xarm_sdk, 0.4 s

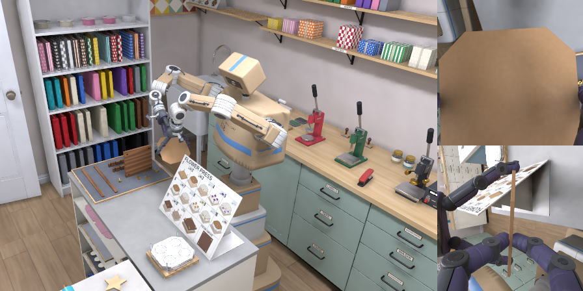R 389 -112 1148, 0 82 -57, -1 -57 -82, 0, tips 0 -7 145, 0 8 146. L 389 -50 1105, -1 -25 -97, 100 -1 0, 126, tips 0 81 143, 0 -84 142. Base. Camera 1019 1486 2031, -44 -76 -48, -88 48 5
right.set_servo_cartesian([389.4, -112.0, 1148.3, -124.9, 0.2, -0.3])
right.set_gripper_position(0)
right.move_thumb(0.0, -7.1, 145.3)
right.move_index(0.0, 7.6, 146.0)
left.set_servo_cartesian([389.4, -50.2, 1104.9, -179.7, 14.4, 89.8])
left.set_gripper_position(850)
left.move_thumb(0.0, 81.2, 142.5)
left.move_index(0.0, -83.9, 141.6)
base.move(0.0, 0.0, 0.0)

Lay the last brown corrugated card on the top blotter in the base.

right.set_servo_cartesian([389.4, -112.0, 1148.4, -124.8, 0.3, -0.3])
right.set_gripper_position(1)
right.move_thumb(0.0, 7.8, 137.9)
right.move_index(0.0, -14.8, 133.6)
left.set_servo_cartesian([389.3, -50.1, 1104.9, -179.7, 14.4, 89.8])
left.move_thumb(0.0, 77.5, 143.7)
left.move_index(0.0, -74.5, 145.5)
base.move(-0.1, 0.2, 0.0)
